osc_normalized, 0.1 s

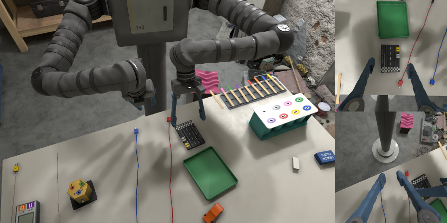R 421 -67 106, -33 16 -93, 4 99 15, 34. L 491 81 73, 39 2 -92, 12 -99 3, 100. Camera 991 -77 798, -60 10 -79, 16 99 0

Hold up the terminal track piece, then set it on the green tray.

[-0.004, 0.002, -0.016, -0.039, 0.046, -0.029, 0.45, 0.005, 0.000, -0.020, 0.016, 0.018, 0.024, -0.61]
